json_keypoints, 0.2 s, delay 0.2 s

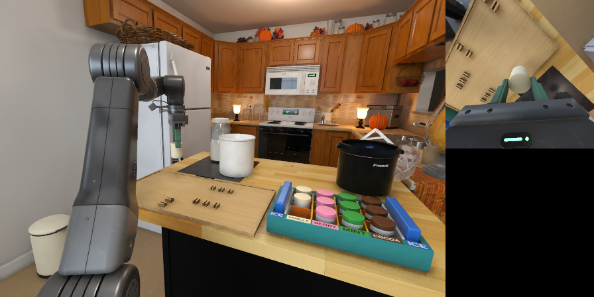R 407 472 165, 0 0 -100, 24 97 0, 46. Base. Camera 66 -331 337, 56 80 -22, 82 -57 2
{"arm": {"points": [407.6, 472.0, 284.9, 399.0, 440.1, 164.9, 414.9, 504.6, 165.0]}, "base": [0.0, 0.0, 0.000]}

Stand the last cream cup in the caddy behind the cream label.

{"arm": {"points": [434.0, 373.6, 285.3, 425.9, 342.9, 165.3, 441.0, 404.4, 165.2]}}
